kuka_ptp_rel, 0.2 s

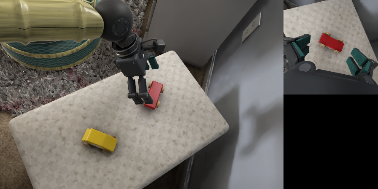R joints 79 22 77 105 50 55 41, 716 156 516, 38 36 -85, 79 -60 11, 112. Torso joints 380. Camera 919 -65 1054, -30 32 -90, 44 88 17

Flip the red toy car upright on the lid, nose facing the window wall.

PTP_REL {A1 -2.32, A2 0.94, A3 1.79, A4 0.74, A5 -3.86, A6 -1.06, A7 6.20}
